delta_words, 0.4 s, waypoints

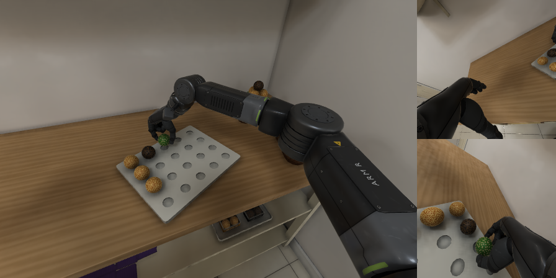R -145 396 476, 0 100 0, -95 0 31, 26, tips 15 17 124, 15 72 125, 6 44 72, -10 40 64, -21 39 58. L -339 208 95, 0 100 0, 68 0 -73, 96, tips 15 12 123, 21 -106 124, 4 -106 125, -13 -107 122, -28 -104 102. Base. Head -15 33. Camera 450, 2 63 77, 100 -3 0

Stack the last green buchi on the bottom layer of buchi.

R right 87 up 35 near 1 cw 2 close 16t500509499i501491498m500500495r500500496l501500496 L right 1 tipaway 0 B500500500 E500500
